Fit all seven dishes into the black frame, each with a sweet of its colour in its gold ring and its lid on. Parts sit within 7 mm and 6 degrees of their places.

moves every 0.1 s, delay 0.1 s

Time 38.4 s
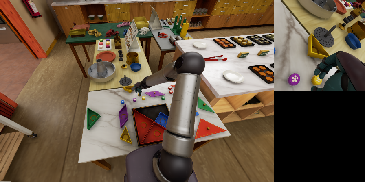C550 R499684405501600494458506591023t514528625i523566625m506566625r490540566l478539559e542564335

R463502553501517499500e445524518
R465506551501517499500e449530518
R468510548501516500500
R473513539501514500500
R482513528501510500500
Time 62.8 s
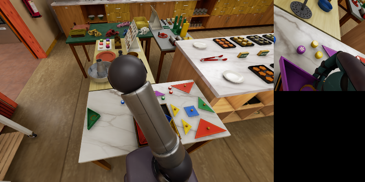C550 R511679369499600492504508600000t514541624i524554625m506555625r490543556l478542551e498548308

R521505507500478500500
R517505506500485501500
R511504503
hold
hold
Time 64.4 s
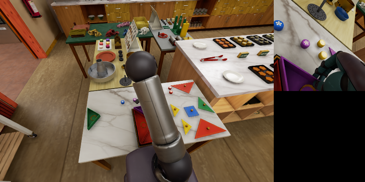C550 R517689371501600492482508598000t514541624i523554625m506555625r490543556l478542551e501556321

R501513499
R501511500
hold
R501503499
R500500499
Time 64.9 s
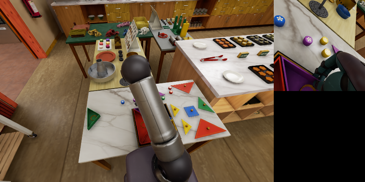C550 R517694371501600492483508598000t514541624i523554625m506555625r490543556l478542551e499560323

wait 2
Rt501507498i499496499m500497499
Rt501500500i500500501m500499500
Rt500498500i500502500m500502500
Rt500496500i500504500m500504500
Rt500491499i501511500m500509499r500499502l500499501
Ri500507499m500507500r500497504l501498505
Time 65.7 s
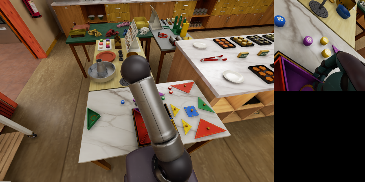C550 R517694371501600492483508598007t514536624i524559626m506559625r490543556l478542551e499560323

Rt501495500i500504499m500503500r500499505l500498503
Ri500499499r500499503l501498506
Ri500499500r500501504
Rl501499504
R501498499r500500503
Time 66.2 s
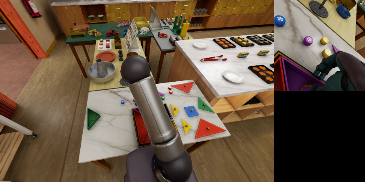C550 R517694371501600492483508598016t515531624i524562625m506562625r490542563l479539558e499560323

R501494499
R501489499r500500502l500500501
R501483499r500500502
R494480498500502500500r500499501
R480478498500505500500r500499501
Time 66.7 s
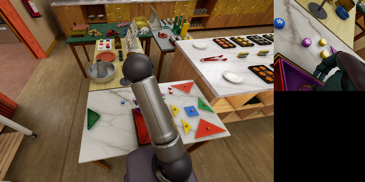C550 R517689371501600492483508598015t515531624i524562625m506562625r490541566l479539560e501555320

R463482496500508500500t500496500i500504500m500504500e478487469
R448489494500510500500
R440495493500512500500t500497500
R436498492500512500500
R435499492500513500500
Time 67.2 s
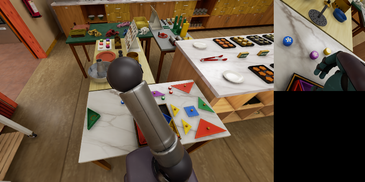C550 R495684369500600492498508600023t515528624i524566625m506566625r490540566l479539560e487553306

R435500492500513500500
R435500492500513500500
R436500492500512500500
R436499493500512500500
R435499493500513500500e471521472
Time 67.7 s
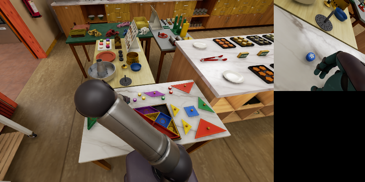C550 R464684366498600492519508598023t515528624i524566625m506566625r490540566l479539560e470560290

R435499493500513500500e474522476
R435499492500513500500e476524480
R436500492500512500500e477527484
R436501492500512500500e478530489
R438505493500512500500e479534494
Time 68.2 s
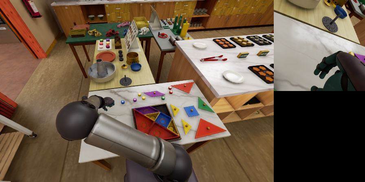C550 R438685364497600492536508593023t515528624i524566625m506566625r490540566l479539560e460570282

R441509493500512500500e480537499
R452512494500510500500
R466512495500507500500
R481509497
R492504499500502501500
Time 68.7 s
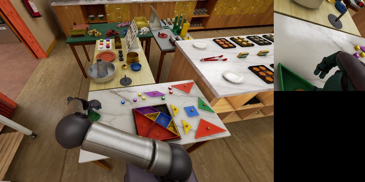C550 R419689361497600493548508587023t515528624i524566625m506566625r490540566l479539560e453584282

hold
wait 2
R501499499
R501500499
R501503499501500500500
R502507500t500506500i500496500m500496500
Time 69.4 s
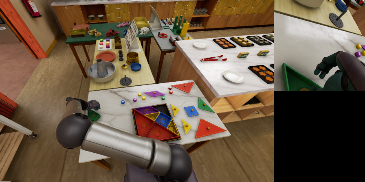C550 R418690361496600493549508587023t515528624i524566625m506566625r490540566l479539560e453585282

R502513500
R502516500t500506500i500496500m500496500
R501516499t500505500i500496500m500496500
R501513499t500505500i500496500m500496500
Rt500505500i500495500m500496500
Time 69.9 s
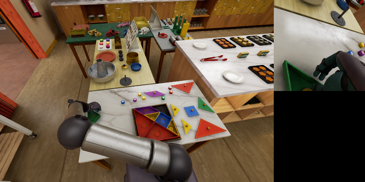C550 R418696362496600493549507587009t515536625i524560625m506560625r490540566l479539560e452589282

Rt500505500i500495500m500496500
Rt500505500i500495500m500496500
Rt500505500i500495500m500496500
Rt500501500i500499500m500495500
Rt500506498i499498499m500499499
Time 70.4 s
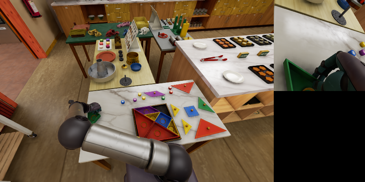C550 R418697362496600494549507587001t515539625i524555626m506555626r490540566l479539560e451590283

R501500499t501513495i498495498m500496498r500500498l500501498
R501499499t502520492i498492497m500494496r500500497l501500497
R501493499t502519492i498491496m500492496
R501484500i498490496r500500497l501501497
R501472500r500500497l501500497
R502462500
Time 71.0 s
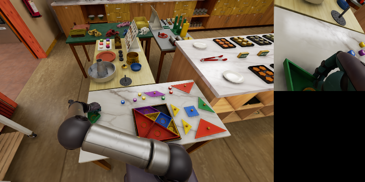C550 R418693362496600494549507587000t515542624i523555625m507555625r490540562l479540555e452587282

R508458500500498500500m499492496r500500497l500500498
R517460501500497500500
R534471503500494500500r499501497l500500498
R550484505500492500500
R562494506500491499500l500501498
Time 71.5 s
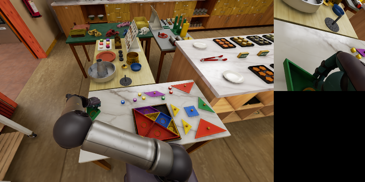C550 R425679363496600494545507589000t515542624i523555625m507555625r490541558l479540553e459572280

R566498507500490499500
R566499507500490500500t502518493r500501499
R567499507500490500500
R567499507500490500500r500501499l500501499
R567499507500490500500
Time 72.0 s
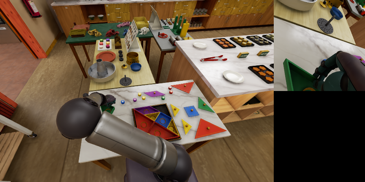C550 R453679366498600493531507595000t515542624i523555625m507555625r490542557l478541551e468561284

R566499507500490500500
R566499507500490500500
R566499507500490500500
R566499507500490500500
R566499507501490500500
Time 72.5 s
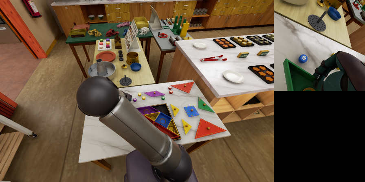C550 R482679369499600492516508598000t515542624i523555625m507555625r490542556l478542551e481552296

R567499507501491500500
R567499507500491500500
R566499507500490500500e557489533
R566499507500490500500e561491530
R566499506500490500500e563493526
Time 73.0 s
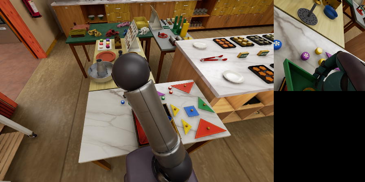C550 R510679373500600493501507600000t515542624i523555625m507555625r490542556l478542551e503547310

R567499507500490501500e566495523
R567499507500490501500e566498519
R563503507500491500500e559503516
R557506505500492500500e549507515
R544508504500494500500
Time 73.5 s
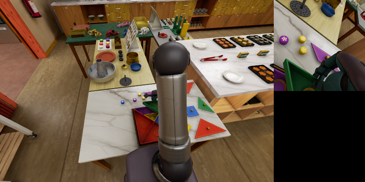C550 R538679376501600493486507599000t515542624i523555625m507555625r490542556l478542551e529547319

R531507502500496500500
R516504501
Ri499492497m499491495r500501499
hold
hold
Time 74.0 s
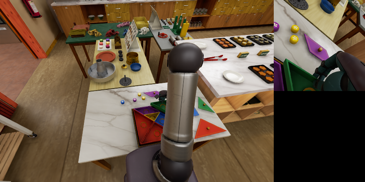C550 R548682377501600493482507598000t515542624i524555625m506555625r490542556l478542551e535549321

hold
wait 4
R501504501
R502508502
R502513502
R501515500
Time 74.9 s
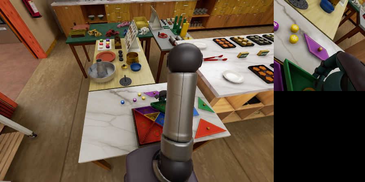C550 R548683378501600493482507598000t515542624i524555625m506555625r490543556l478542550e535551324

R500515497500501501500
R499514496499501502500
R498514496
R499514498
R500514499
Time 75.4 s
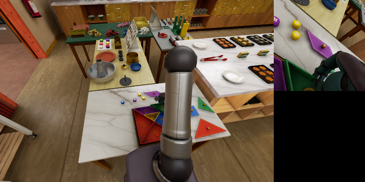C550 R548690377500600492483508598000t515542624i524555625m506555625r490543556l478542550e534556329

R500511499
R500507499
hold
hold
hold
